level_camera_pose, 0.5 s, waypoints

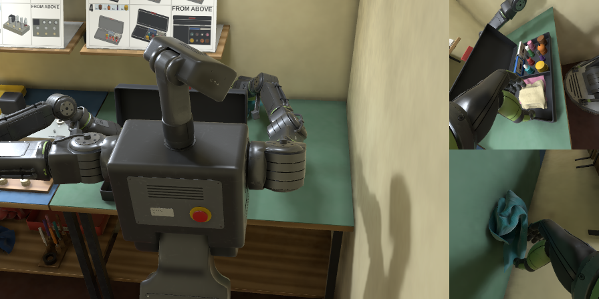R 39 1099 1637, 23 73 65, -94 -1 34, 52, tips 15 13 125, 21 81 126, 4 80 126, -13 81 122, -28 82 110. L -355 993 1195, 1 100 -1, -94 0 -35, 60, tips 15 -9 125, 21 -84 125, 4 -84 125, -13 -85 122, -27 -87 109. Base. Camera 1953, -2 63 77, 100 4 0
R510775659523573565406499534052t500500500i500500500m500500500r500500500l500500500 L411748549501600499406500465060t500500500i500500500m500500500r500500500l500500500 B500500500

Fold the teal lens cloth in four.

R510777660523573564406499534052i499500500m500501500r500501500 L411748549500600499406500465060i501500500l499500500
